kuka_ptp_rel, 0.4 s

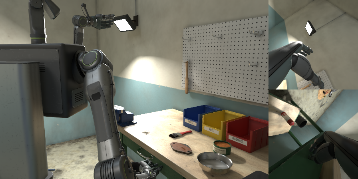R joints -37 23 96 -18 21 -67, 325 -497 36, 86 -50 -5, 46 82 -35, 8, tips 20 41 149, 28 67 149, 7 67 149, -12 48 79, -26 47 71. L joints 81 -5 105 5 -83 108, 686 -115 919, 40 -91 13, -92 -40 1, 114, tips 18 13 147, 25 -124 148, 5 -124 149, -15 -125 145, -33 -123 122. Torso joints 847. Camera -719 -618 672, 96 23 -18, 24 -97 -1

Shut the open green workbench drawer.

R: PTP_REL {A1 0.51, A2 0.41, A3 -0.41, A4 0.12, A5 -0.12, A6 0.31}
R: GRIP(5.7)
R: SET_thumb({thumb_x -1.3, thumb_y 2.3, thumb_z -1.1})
L: PTP_REL {A1 -0.06, A2 0.01, A3 -0.31, A4 0.00, A5 0.28, A6 -0.04}
